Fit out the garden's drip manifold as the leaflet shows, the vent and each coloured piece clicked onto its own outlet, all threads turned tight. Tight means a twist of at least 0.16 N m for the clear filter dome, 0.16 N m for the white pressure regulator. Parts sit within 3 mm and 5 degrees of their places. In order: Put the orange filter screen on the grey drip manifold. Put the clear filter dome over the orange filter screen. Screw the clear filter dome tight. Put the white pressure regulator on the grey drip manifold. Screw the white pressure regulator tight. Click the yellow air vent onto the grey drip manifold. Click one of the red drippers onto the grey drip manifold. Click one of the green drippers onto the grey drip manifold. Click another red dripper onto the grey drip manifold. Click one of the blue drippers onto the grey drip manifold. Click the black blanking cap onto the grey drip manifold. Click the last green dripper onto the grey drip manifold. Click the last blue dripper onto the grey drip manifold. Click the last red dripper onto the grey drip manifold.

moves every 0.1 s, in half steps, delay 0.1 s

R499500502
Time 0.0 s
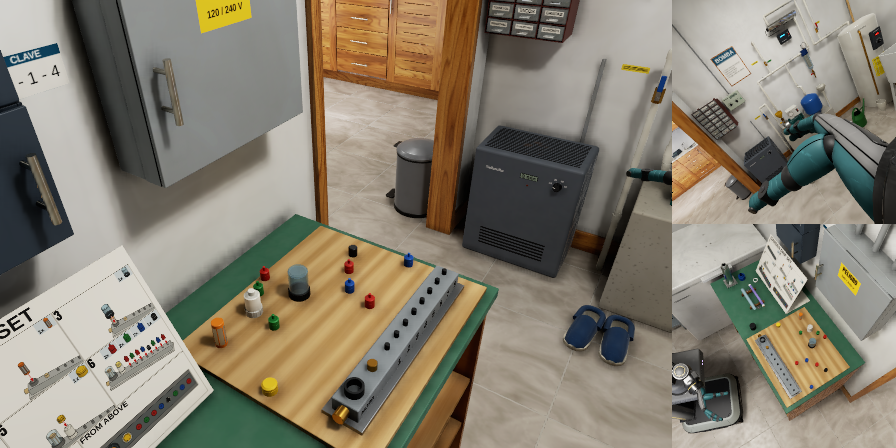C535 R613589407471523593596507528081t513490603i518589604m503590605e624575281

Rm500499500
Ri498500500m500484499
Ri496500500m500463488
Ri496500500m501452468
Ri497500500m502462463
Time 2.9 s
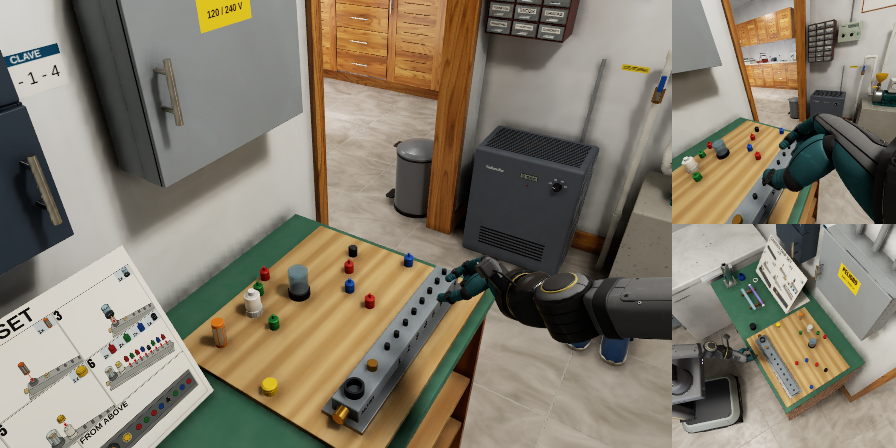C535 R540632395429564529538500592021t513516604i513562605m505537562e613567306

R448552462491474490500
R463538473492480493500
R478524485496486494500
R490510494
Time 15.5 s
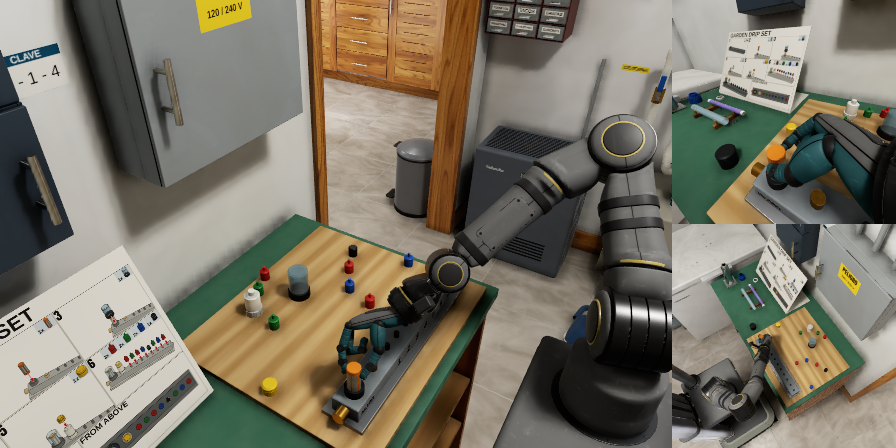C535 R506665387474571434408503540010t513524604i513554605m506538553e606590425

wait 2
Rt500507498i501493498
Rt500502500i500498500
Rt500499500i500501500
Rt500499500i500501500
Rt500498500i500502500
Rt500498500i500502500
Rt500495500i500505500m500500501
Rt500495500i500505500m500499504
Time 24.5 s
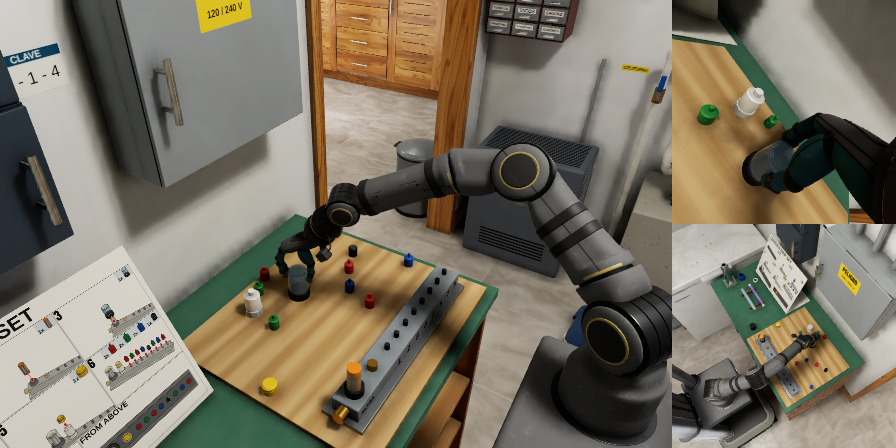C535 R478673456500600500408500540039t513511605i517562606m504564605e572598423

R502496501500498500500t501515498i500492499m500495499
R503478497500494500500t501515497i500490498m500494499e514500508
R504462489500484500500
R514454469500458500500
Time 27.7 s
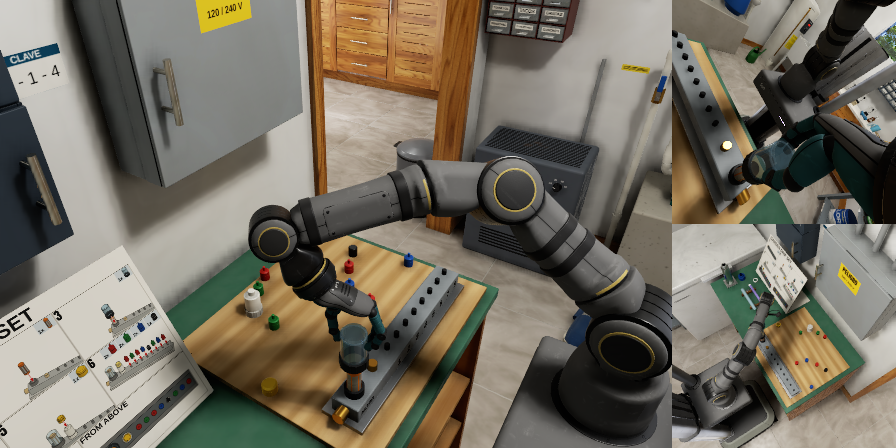C535 R506646386500600500598500479035t513514604i518562605m503562605e556591400

R499546502
R499556502
R500550500
R502538501
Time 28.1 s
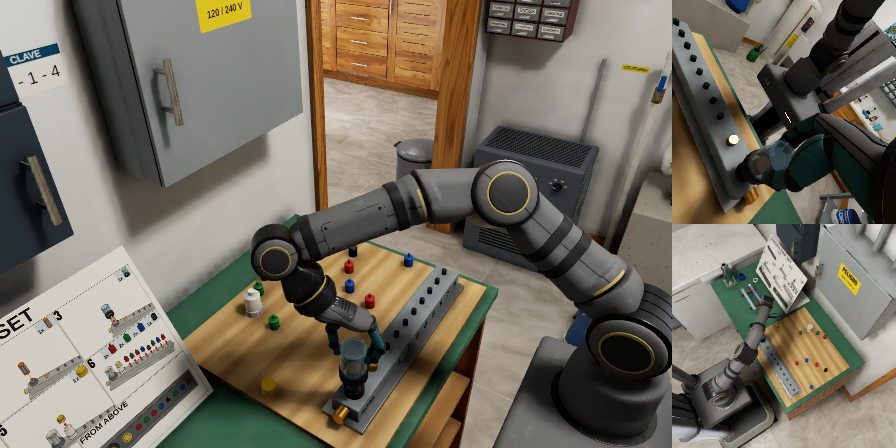C535 R506655386500600500598500479035t513514604i518562605m503562605e555593401

R502524501
R501518503
R501516503t501522495i499487497m501492498
R501514503
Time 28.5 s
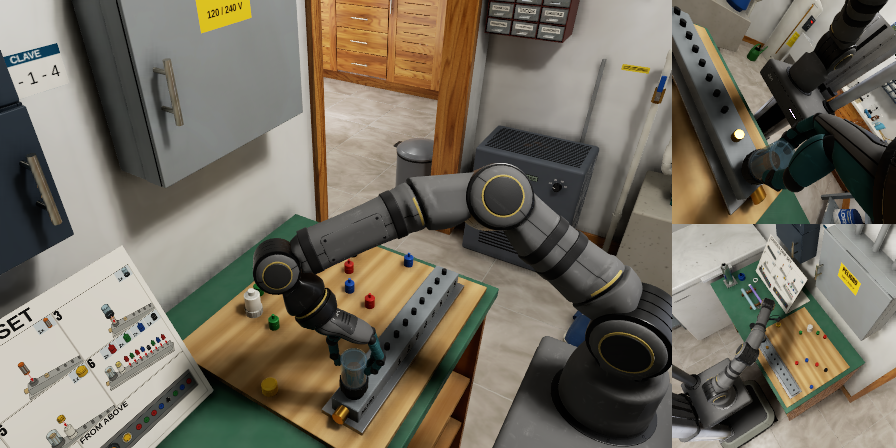C535 R506660386500600500598500479035t513514604i518562605m503562605e554595402

R502510501
hold
hold
R500502500500526500500
R500502500500554500500
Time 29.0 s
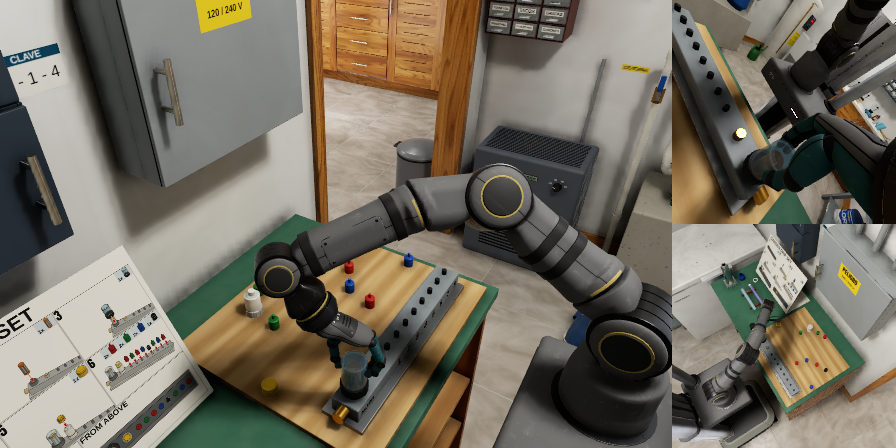C535 R506661386500600500598500479035t513514604i518562605m504562605e554595402

R499502502500586500500
R500504500500608500500
R500504500500622500500
R500502500500628500500
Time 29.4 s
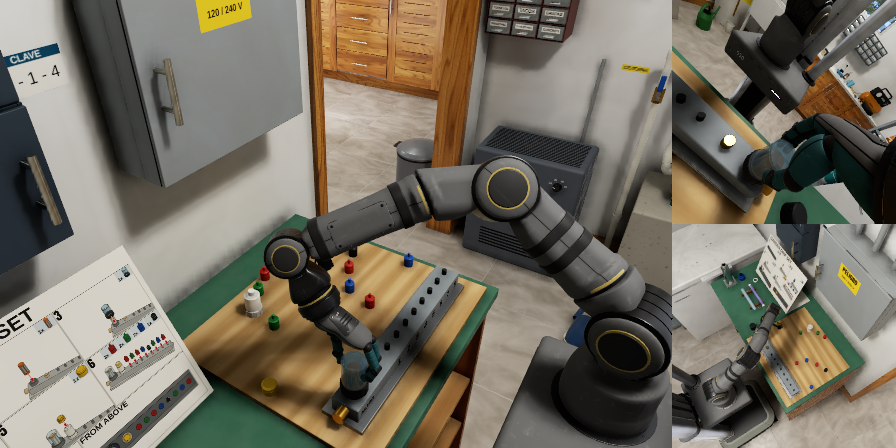C535 R506661386500600500578500437035t512514604i518562605m504562605e559593406

R499502502497628501500
R499502502497628501500
R499502502498628499500
R500502500500628500500
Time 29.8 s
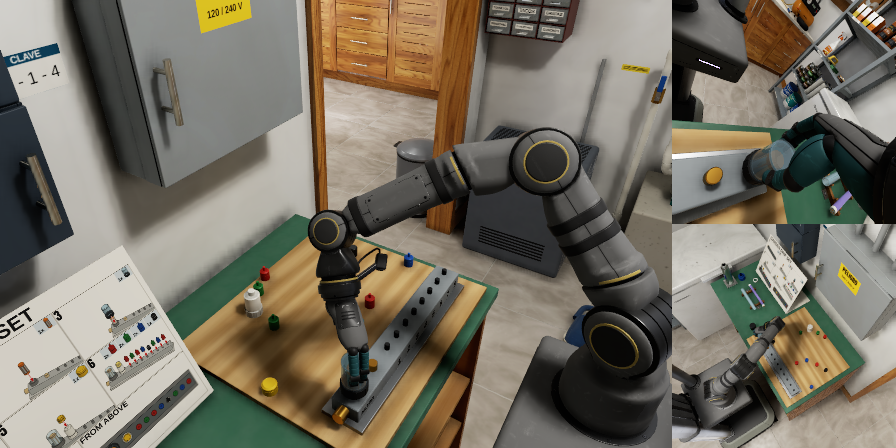C535 R506662386500600500507500400035t512514604i518562605m504562605e572583407

R500502500500628500500
R500502500500628500500
R501504503500628500500
R501504503500622500500
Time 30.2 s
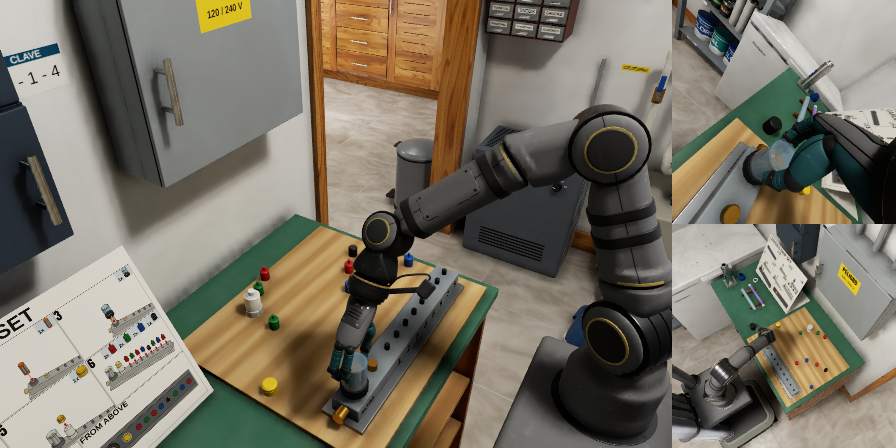C535 R506662385500600500432500427035t512514604i518562605m504562605e586572395

R501502503500596500500
R501502503500566500500t504522495
R501504503500546500500
R501504503500540500500
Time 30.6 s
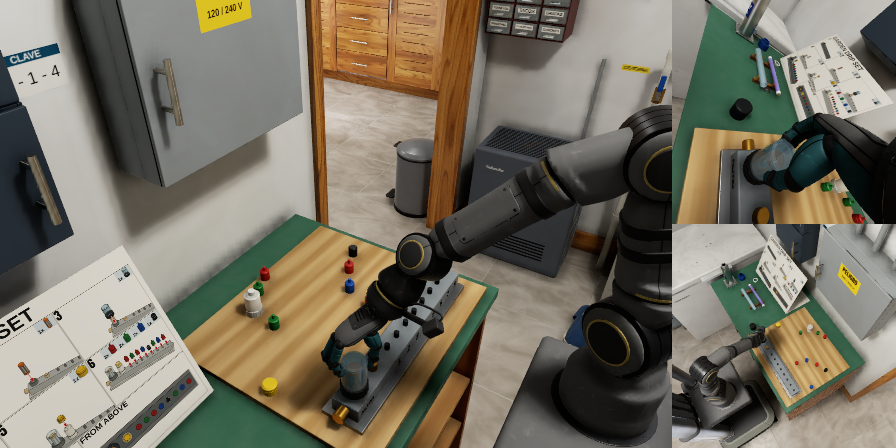C535 R506662385500600500402500482035t511515604i518562605m504562605e592568380

R502504501500538500500
R502502501500538500500
R502502501498538499500
R502502501498538499500
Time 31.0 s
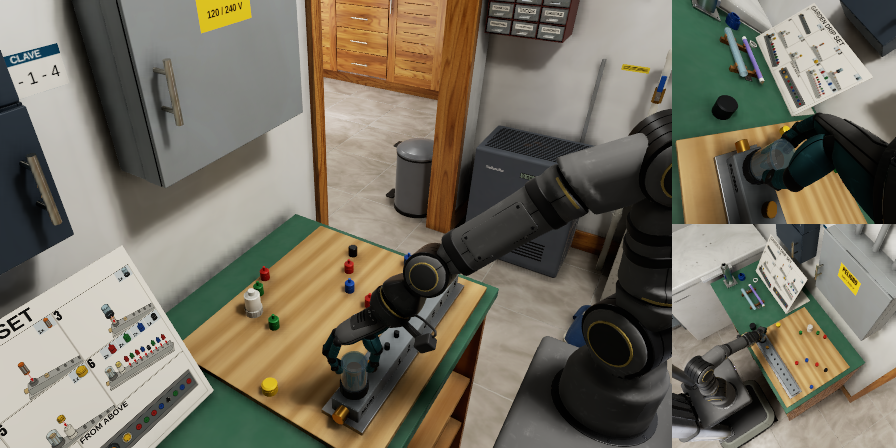C535 R506662386500600501400500508035t513515604i518563605m504562605e594567376

R502502501500540500500e497500475
R502502501500540500500
R501502503500542500500
R502502501500540500500
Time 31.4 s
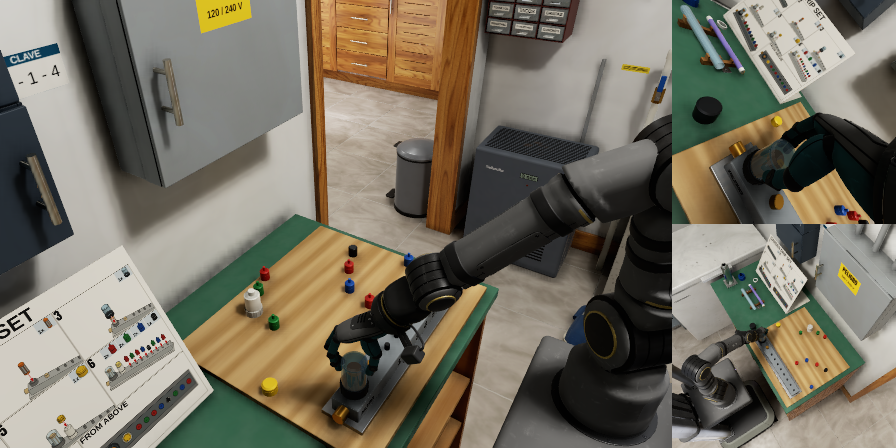C535 R506662386500600500405500532035t513515604i518563605m504562605e593567372

R502502501500548500500
R502502501501574498500
R501502503501604498500
R500502500501622498500
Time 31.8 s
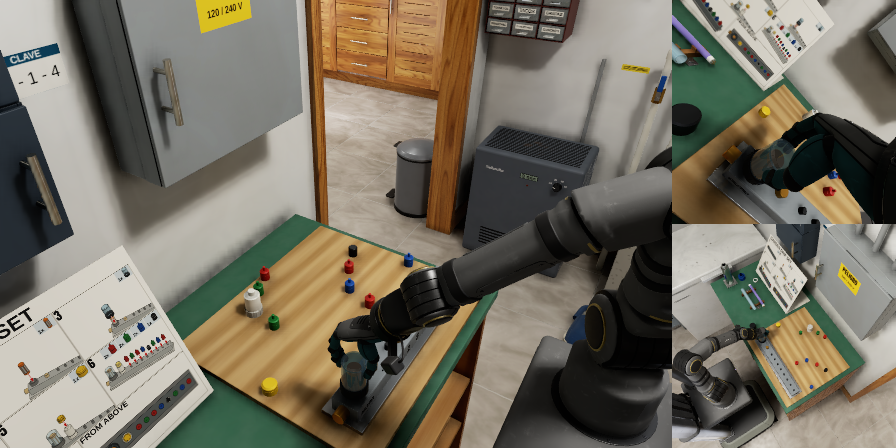C535 R506662386500600500421500561035t513515604i518563605m504562605e591570358

R500502500500626500500
R500504500500626500500
R502504501500626500500
R500504500500624500500
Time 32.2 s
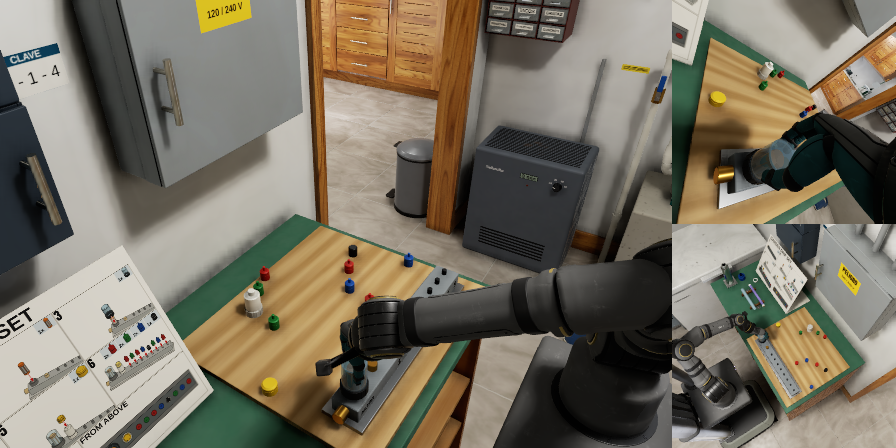C535 R506662386500600500489500599035t513515605i518563605m504562605e580583338

R499502502500624500500e403568507
R499502502498624499500
R499504502498626499500e410546553
R499504502498626499500
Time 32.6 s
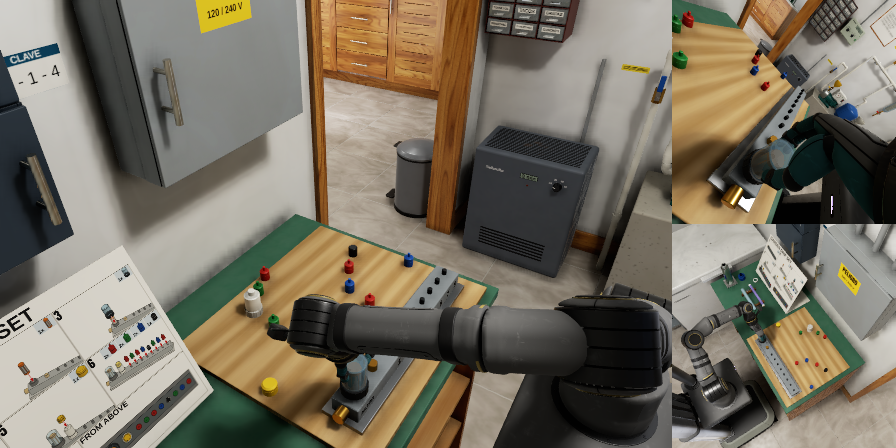C535 R506662386499600501565500576035t514515605i518563605m504562605e562597337

R501502503498626499500
R501502503497626501500t500521495i499486497m500492497e447524563
R501502503499620502500
R501502503500600500500
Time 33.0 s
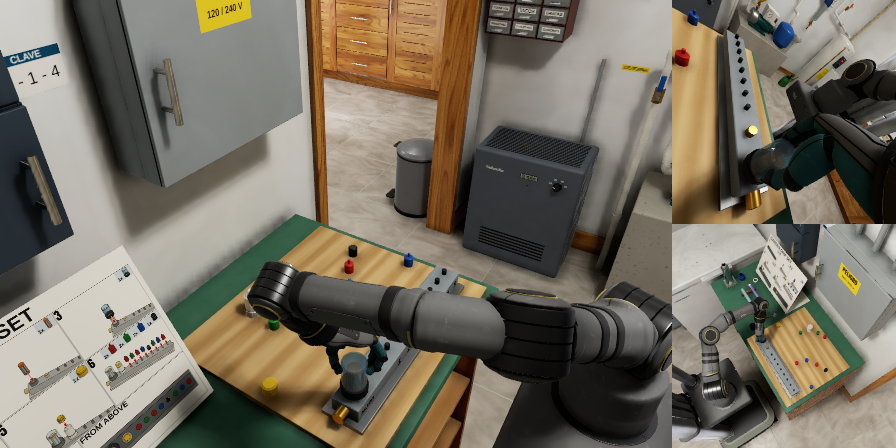C535 R506662386500600500600500504035t514515605i518563605m504562605e549604348

R499502502498574499500
R499502502497542501500
hold
hold
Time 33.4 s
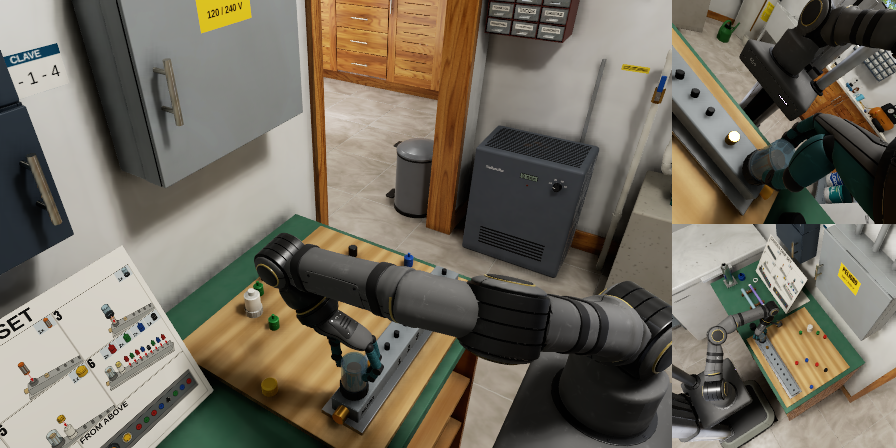C535 R506662386501600500589499454035t513514604i517562605m504562604e546604354

Rt501521495i499488497
Rt500510498i500494499m500497499
Rt500499500i501500500m500500501
Ri500501500m500501500
Rt500499500i500502500m500502500
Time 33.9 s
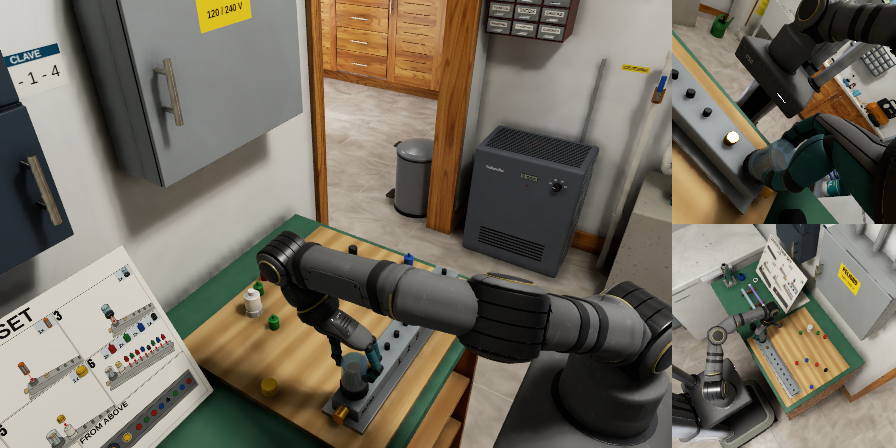C535 R506662386500600500588500452038t513513604i518563605m504562605e546604354

Rt500499500i499502500m500502500
Rt500497500i500503500m500504500
Rt500496500i500505500m500505500
Rt500497500i500504500
Rt500499500
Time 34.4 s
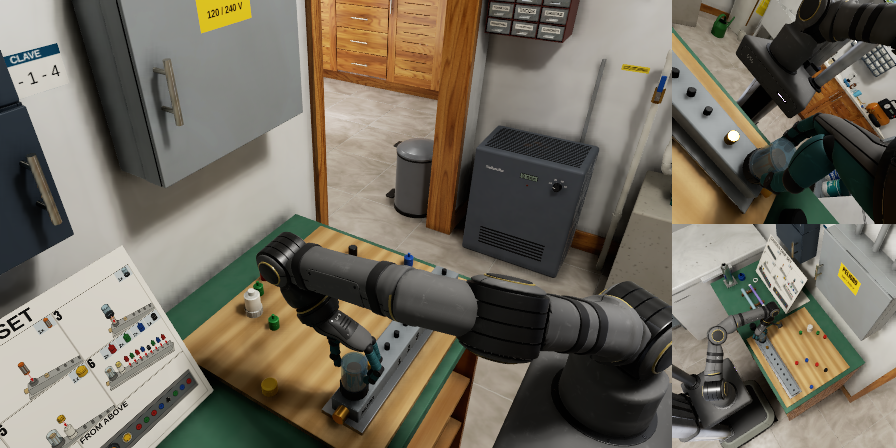C535 R506663386500600500588500453044t513510604i517567605m504566605e546604354

R501498503
hold
hold
R501498503500486500500
R501500503500462500500
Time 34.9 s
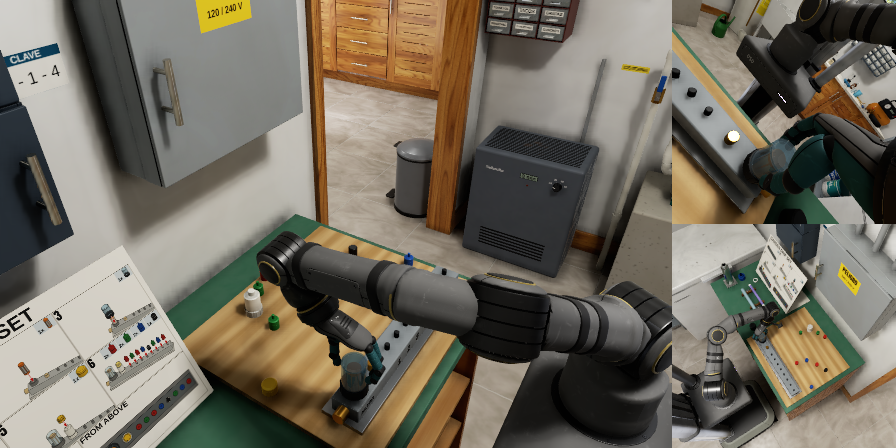C535 R506663386500600500588500453048t513509604i517569605m504569605e546604354

R500500500500428500500e511498478
R500500500500400500500i501500500
R500498500500382500500
R501498503502376501500e549474440
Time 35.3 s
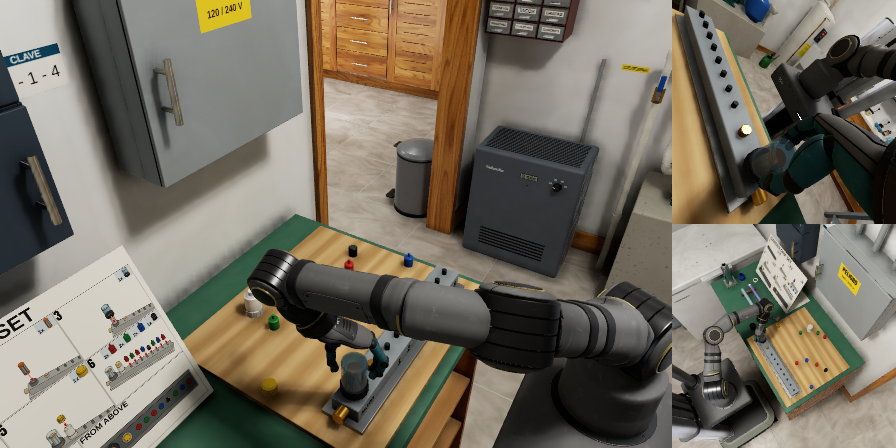C535 R506663386500600499600500500048t513509604i518569605m504569605e548604350

R501498503502374501500m500500501
R501498503502374501500
R500498500502374501500e586446456
R500498500502374501500
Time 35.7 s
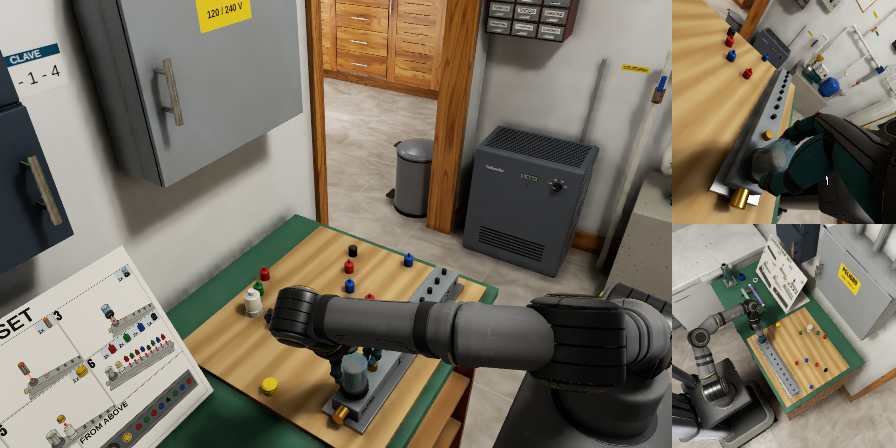C535 R506663386500600499569501572048t513509604i518569605m504569605e559598339

R502498501502374501500
R501498503502374501500e595428516
R501500503502374501500
R502502501500374500500
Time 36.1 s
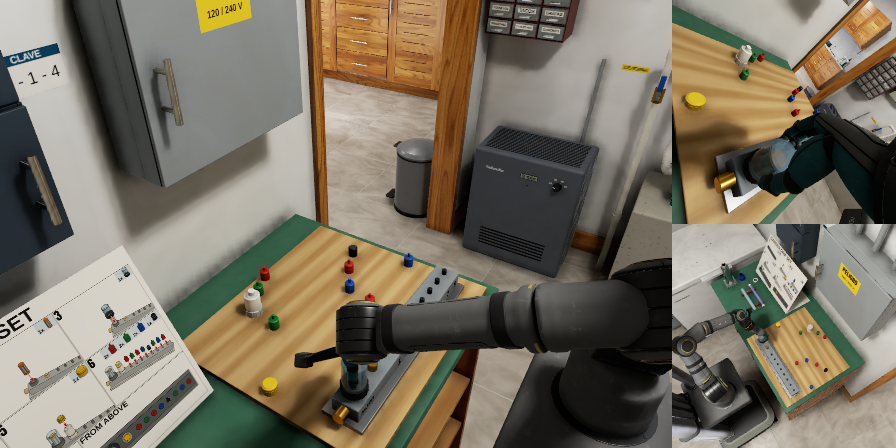C535 R506662386500600500495500600047t513509604i518569605m504569606e576586337

R502502501500376500500
R502500501500376500500
R502502501500394500500
R502502501499424502500
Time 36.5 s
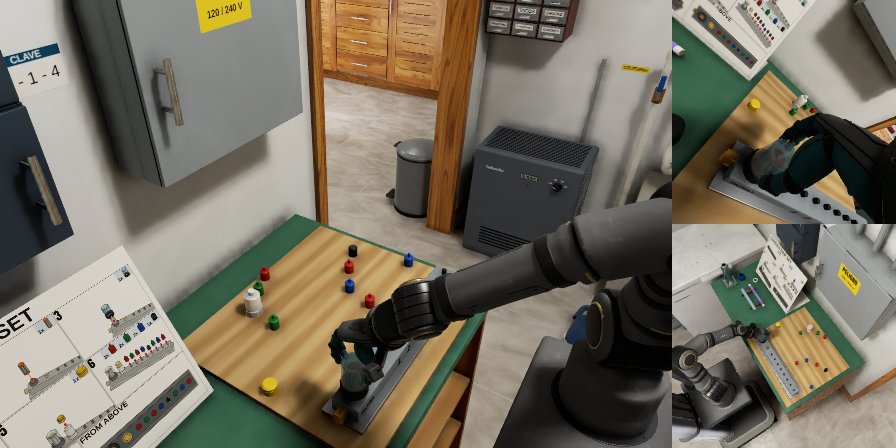C535 R506662385500600500424500565047t513509604i518569605m504569606e589572352

R499502502499450502500
R499500502500462500500
R499498502498464499500
R501500503498462499500
